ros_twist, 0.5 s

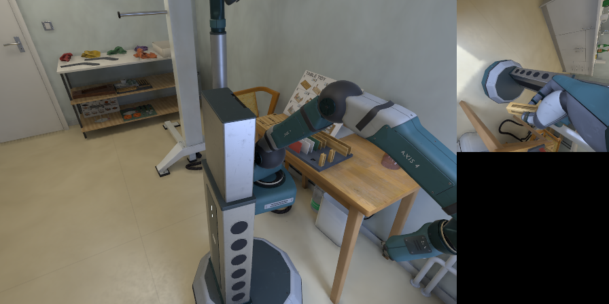R 203 -415 929, 47 48 -74, -88 32 -35, 5, tips 16 32 124, 16 59 125, 6 45 63. Base. Camera -300 -651 1475, 26 79 -56, 95 -32 -2

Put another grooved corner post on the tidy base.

twist: {linear: {x: 0.218, y: 0.089, z: 0.035}, angular: {x: -0.21, y: -0.44, z: 1.05}}
gripper: {position: 0.000}
thumb: {thumb_x: 0.000, thumb_y: 0.000, thumb_z: 0.000}
index: {index_x: 0.000, index_y: 0.000, index_z: 0.000}
middle: {middle_x: 0.000, middle_y: 0.000, middle_z: 0.000}
cmd_vel: {linear: {x: 0.000, y: 0.000}, angular: {z: 0.000}}
